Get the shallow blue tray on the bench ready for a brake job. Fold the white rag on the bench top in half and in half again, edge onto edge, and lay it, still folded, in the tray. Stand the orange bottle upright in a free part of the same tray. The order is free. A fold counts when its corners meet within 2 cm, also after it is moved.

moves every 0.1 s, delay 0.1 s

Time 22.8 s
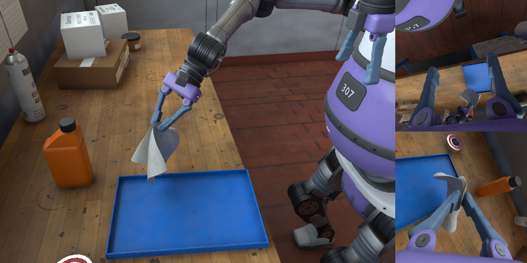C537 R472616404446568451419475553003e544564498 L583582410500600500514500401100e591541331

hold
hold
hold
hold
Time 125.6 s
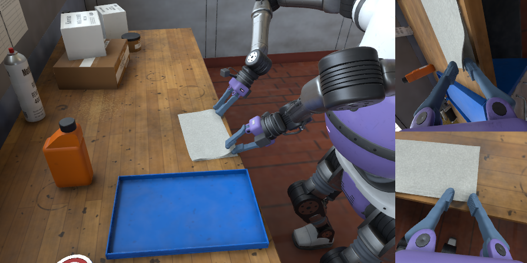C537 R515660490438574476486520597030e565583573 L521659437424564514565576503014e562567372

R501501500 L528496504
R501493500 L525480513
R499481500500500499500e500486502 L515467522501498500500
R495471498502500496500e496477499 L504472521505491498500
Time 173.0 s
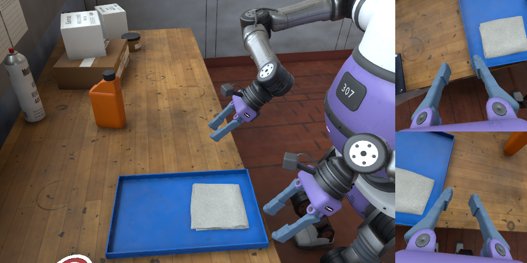C537 R503633430429570497496499600061e543588511 L536630347437578494490500599066e636575306

R462475530500502509534 L517463484500499504534
R462475530500502509500 L517463484500498504500
R462475531500502509500 L517464485500498503500
R462475531500502509500e500487524 L516464485499498503500
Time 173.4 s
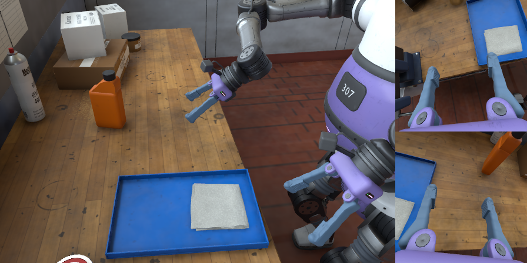C537 R488623442421561499498499600095e543584520 L542615341433574492488500599100e647572306

R462476530500502510500e501487523 L516465484499499503500
R462476530500502510500e501488519 L513472488500499503500
R462475530500502509500 L508481492500499502500
R461475530499501509500 L503491496
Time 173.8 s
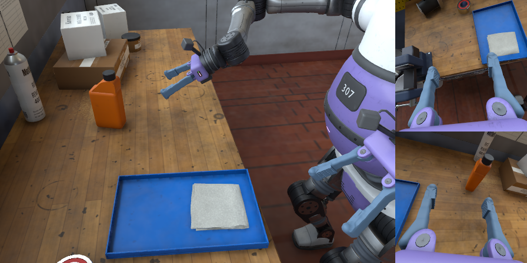C537 R471612456413549502501499600095e543579530 L549601335430571490486500599100e659570307

R462475530499501509500 L501497498
R462475531500502509500
R464476530500502509500
R472481523500501508500
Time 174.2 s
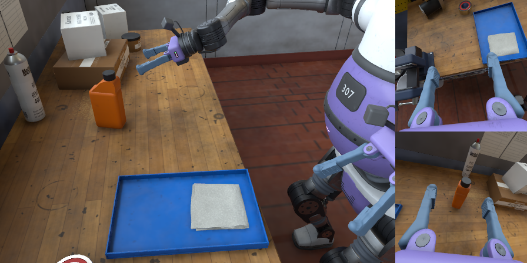C537 R452600471407536504504500600095e544575538 L549600334430571490486500599100e661570308

R481487516500501505500
R490493508500501503500
hold
hold
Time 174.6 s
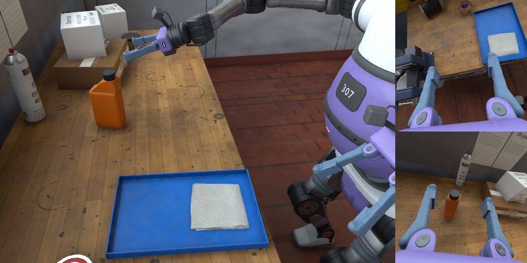C537 R447596475405531505505500600095e544575539 L549600334430571490486500599100e661570308

hold
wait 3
R500500499
hold
hold
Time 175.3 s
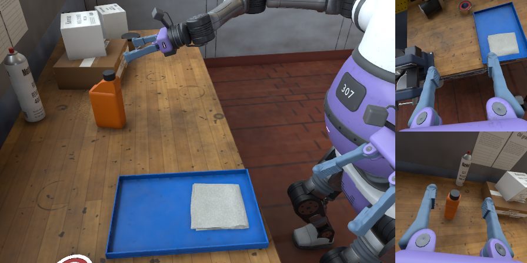C537 R447596475405531505505500600095e544575538 L549600334430571490486500599100e661570308

hold
R500502500 L500502500
R500507500e500503500 L500507500e499508500
R500514500e500511500 L500514500e499517500
R500520500e500520500 L499520500e499523500
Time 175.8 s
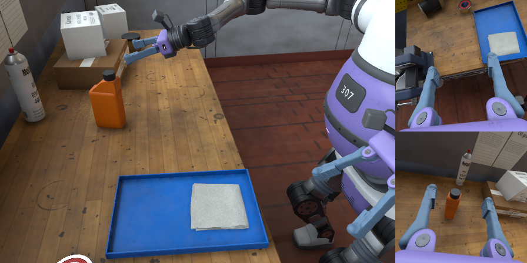C537 R447599475405530505506500600095e544575538 L549602334430571490486500599100e661572308

R500525500e500525500 L499524500e500524500
R500529500e500526500 L500528500e501523500
R500526500e500524500 L500526500e501522500
R500523500e500523500 L500523500e500522500
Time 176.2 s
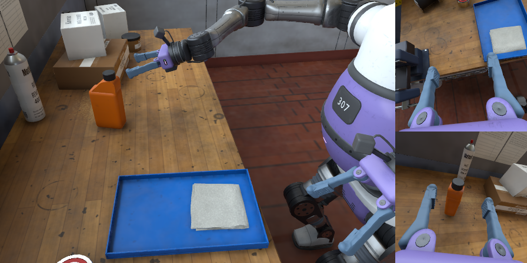C537 R447611475405531505505500600095e544586538 L549614334430571490486500599100e661582308

R500523500e500523500 L500523500e500522500
R500522500e500522500 L500522500e500523500
R500521500e500521500 L500521500e500523500
R500519500e500521500 L500520500e500522500
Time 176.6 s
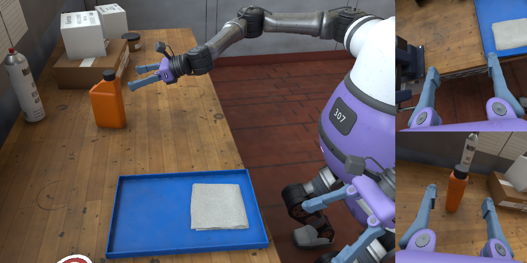C537 R447622475405531505505500600095e544598538 L549625334430571490486500599100e661594308

R500516500e500519501 L500517500e500521500
R500510500e500513501 L500510500e500515499
hold
hold
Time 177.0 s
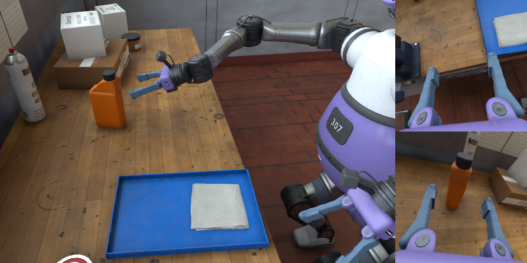C537 R447626475405530505505500600095e544604538 L549630334430571490486500599100e661601307

hold
hold
hold
R491504500
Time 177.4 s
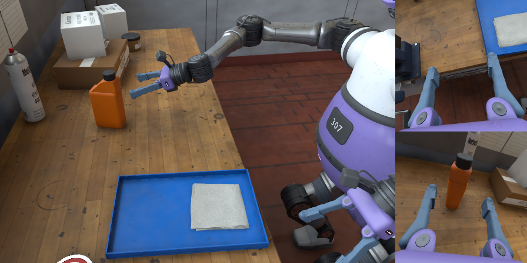C537 R447626475405531505505500600095e544604538 L549630334430571490486500599100e661601307

R481508501500501500500
R473512501500502500500e495503478
R467514501500503500500e494498469
R464515501500503499500e495494462
